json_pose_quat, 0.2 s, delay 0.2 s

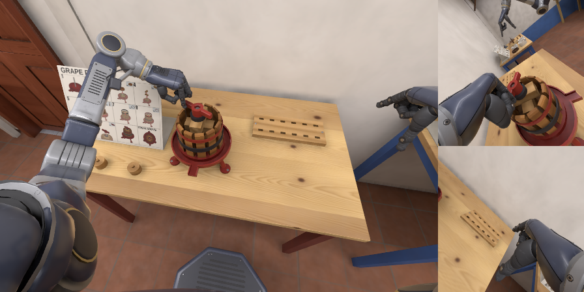R 472 -335 352, 17 4 -98, 96 21 17, 72, tips 16 -12 123, 16 105 124, 6 44 74, -10 40 66, -21 39 59. L 539 206 262, 2 -29 -96, -10 95 -29, 0, tips 21 -44 80, 17 -48 125, 6 -43 75, -10 -40 66, -22 -38 60. Base. Head 10 55. Camera 104 13 692, 56 10 -82, 17 -98 0
{"right": {"position": [0.472, -0.335, 0.352], "rotation": [0.055, 0.624, 0.776, 0.068], "gripper": 0.072, "thumb": [0.016, -0.012, 0.123], "index": [0.016, 0.105, 0.124], "middle": [0.006, 0.044, 0.074], "ring": [-0.010, 0.040, 0.066], "little": [-0.021, 0.039, 0.059]}, "left": {"position": [0.539, 0.206, 0.262], "rotation": [0.005, -0.051, 0.988, -0.148], "gripper": 0.000, "thumb": [0.021, -0.044, 0.080], "index": [0.017, -0.048, 0.125], "middle": [0.006, -0.043, 0.075], "ring": [-0.010, -0.040, 0.066], "little": [-0.022, -0.038, 0.060]}, "base": [0.000, 0.000, 0.000], "head": [0.175, 0.960]}

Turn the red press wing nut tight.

{"right": {"position": [0.472, -0.336, 0.352], "thumb": [0.016, -0.013, 0.123], "index": [0.016, 0.107, 0.124]}, "left": {"position": [0.574, 0.169, 0.261], "rotation": [0.007, -0.052, 0.988, -0.147], "thumb": [0.022, -0.045, 0.081], "index": [0.016, -0.052, 0.125], "middle": [0.006, -0.043, 0.074]}}
